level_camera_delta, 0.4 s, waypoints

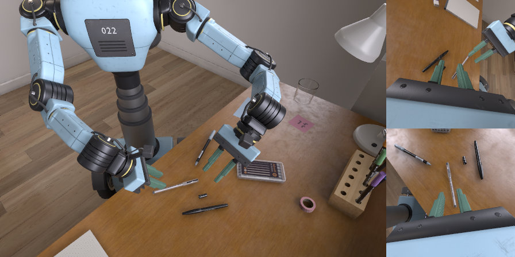R -91 595 392, 59 79 19, 31 -1 -95, 30. L 58 527 371, -59 72 -36, -71 -25 65, 31. Camera 653, 1 70 71, 100 -1 0

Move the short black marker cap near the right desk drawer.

R504450529500500500500 L503533507488541482500
